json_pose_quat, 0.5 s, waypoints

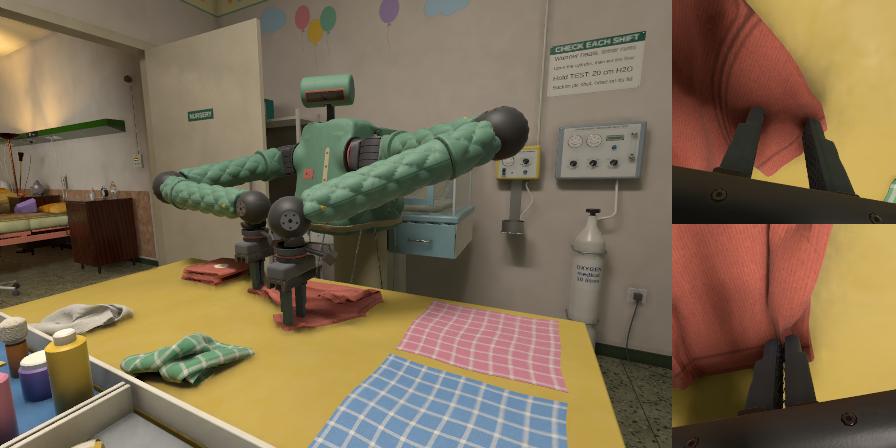R 626 221 843, 0 0 -100, 98 18 0, 4. L 701 444 841, 0 0 -100, 98 18 0, 34. Base. Camera 1159 957 1143, -75 -64 -16, -65 76 -2
{"right": {"position": [0.626, 0.221, 0.843], "rotation": [0.001, 0.640, 0.768, 0.000], "gripper": 0.004}, "left": {"position": [0.701, 0.444, 0.841], "rotation": [0.001, -0.640, -0.769, 0.001], "gripper": 0.034}, "base": [0.000, 0.000, 0.000]}

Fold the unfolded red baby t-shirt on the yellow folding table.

{"right": {"gripper": 0.005}, "left": {"position": [0.700, 0.444, 0.835], "rotation": [0.001, -0.640, -0.769, -0.002], "gripper": 0.031}}
